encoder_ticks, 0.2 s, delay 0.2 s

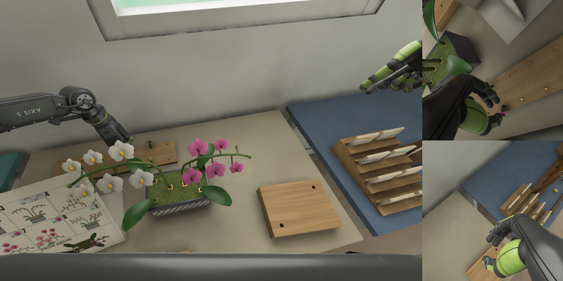R joints 119 75 -93 103 -84 100 -84, 428 -365 437, -1 55 -83, 45 -74 -50, 25, tips 15 27 124, 23 67 125, 6 67 125, -10 40 66, -21 39 60. L joints 95 60 -118 93 -77 60 44, 482 334 157, 58 0 -81, 75 37 54, 16, tips 15 -32 124, 24 -62 126, 6 -62 125, -10 -40 66, -21 -39 60. Torso joints 445. Base. Head 0 54. Camera 93 -1 684, 58 0 -81, 0 -100 0
3405,2900,987,3222,1089,3182,1096,25,15,27,124,23,67,125,6,67,125,-10,40,66,-21,39,60,3131,2735,711,3111,1177,2728,2553,16,15,-32,124,24,-62,126,6,-62,125,-10,-40,66,-21,-39,60,445,0,0,2048,2049,2666

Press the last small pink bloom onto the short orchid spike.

3402,2899,985,3214,1087,3179,1090,25,15,27,124,23,67,125,6,66,125,-10,41,66,-21,39,59,3130,2728,712,3108,1178,2729,2556,16,15,-31,124,24,-63,125,6,-62,125,-10,-41,65,-21,-39,60,445,-28,66,1930,2049,2666
